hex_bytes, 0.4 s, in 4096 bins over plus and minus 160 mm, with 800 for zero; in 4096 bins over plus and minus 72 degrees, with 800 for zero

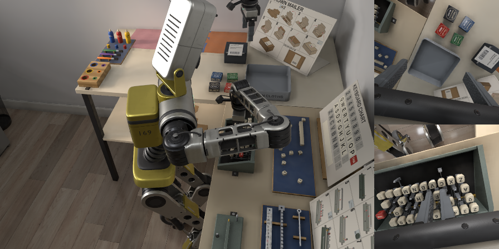R 147 985 995, 0 100 0, 20 0 98, 14. L 215 735 1344, 0 100 0, -7 0 100, 110. Base. Camera 1051, -5 69 72, 100 7 0

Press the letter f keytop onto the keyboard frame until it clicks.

7F67F68A6800800800FFF800800800800800800000800800800
